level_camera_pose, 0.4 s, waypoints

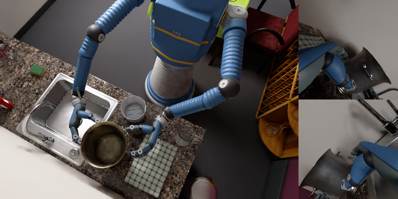R -349 1188 243, 79 4 -62, -62 0 -79, 120, tips 27 2 198, 37 147 200, 7 148 199, -22 149 194. L -111 1182 194, -99 2 -16, -16 0 99, 120, tips 27 -2 198, 37 -148 200, 7 -148 200, -22 -149 194. Camera 2220, 0 93 37, 100 -1 0
R413797311579504438438500421120t500500500i500500500m500500500r500500500 L472795299401502484484500599120t500500500i500500500m500500500r500500500

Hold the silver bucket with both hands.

R413797311579503439438500421119i500501500 L473796297402504482482500598120t500500501i500500501
